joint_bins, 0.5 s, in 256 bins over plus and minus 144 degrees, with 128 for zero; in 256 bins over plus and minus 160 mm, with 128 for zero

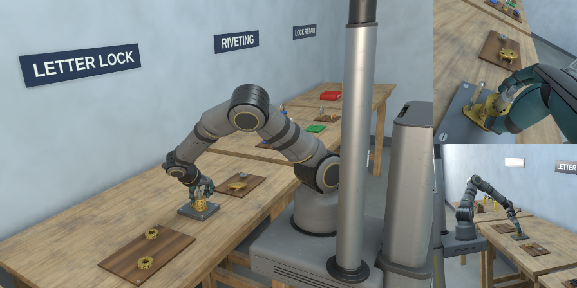R joints -58 40 -47 108 -15 54 141, 460 5 56, 27 -12 -95, -32 -95 3, 42, tips 12 11 105, 20 65 106, 6 66 105. Torso joints 566. Base. Camera -214 835 595, 55 -77 -32, -83 -56 -7

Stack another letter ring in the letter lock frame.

126 125 126 128 127 131 127 154 128 128 128 128 128 128 128 128 128 128 128 128 128
